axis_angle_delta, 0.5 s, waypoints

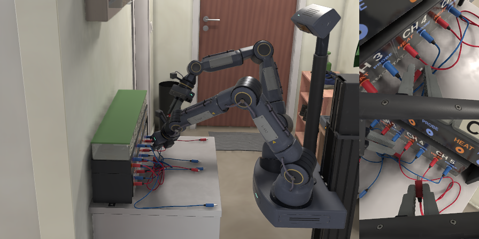R 534 -208 163, 44 37 -82, 64 -77 0, 11. L 595 -54 63, 43 -51 -75, -77 -64 0, 14. Base. Camera 471 1699 858, 1 -93 -36, -100 -2 1

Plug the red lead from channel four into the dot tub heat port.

right position: 6.2 -1.2 -1.5; rotation: 0.00 0.00 -1.00 38.5; gripper: 0.0
left position: 0.4 0.1 -0.5; rotation: -0.42 -0.31 0.85 0.2
base: 0.0 0.0 0.0
